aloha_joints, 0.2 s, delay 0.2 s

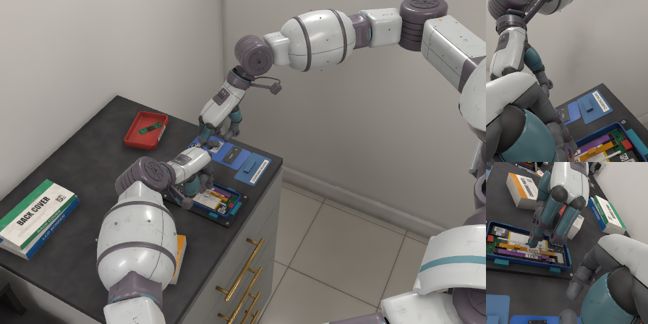R joints 99 56 -83 102 94 -52 -21, 717 -184 962, 0 1 -100, 47 88 0, 4, tips 24 41 134, 27 76 135, 9 55 92. L joints 95 37 -83 93 120 -47 -51, 682 -52 947, -9 -31 -94, -3 95 -31, 0, tips 30 -55 100, 26 -60 154, 8 -54 93. Torso joints 477. Base. Camera 217 628 1911, 32 -60 -73, -88 -47 0
[1.654, 0.650, -1.457, 1.627, 2.088, -0.816, -0.895, 0.00, 0.030, -0.055, 0.100, 0.026, -0.060, 0.154, 0.008, -0.054, 0.093, 1.729, 0.976, -1.449, 1.785, 1.634, -0.900, -0.358, 0.03, 0.024, 0.041, 0.134, 0.027, 0.076, 0.135, 0.009, 0.055, 0.092, 0.477, 0.000, 0.000, 0.000]

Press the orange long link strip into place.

[1.611, 0.633, -1.451, 1.595, 2.073, -0.807, -0.930, 0.00, 0.030, -0.055, 0.100, 0.026, -0.060, 0.154, 0.009, -0.054, 0.093, 1.730, 0.975, -1.449, 1.784, 1.629, -0.901, -0.355, 0.03, 0.024, 0.041, 0.134, 0.027, 0.077, 0.135, 0.009, 0.055, 0.092, 0.477, 0.000, 0.000, 0.000]
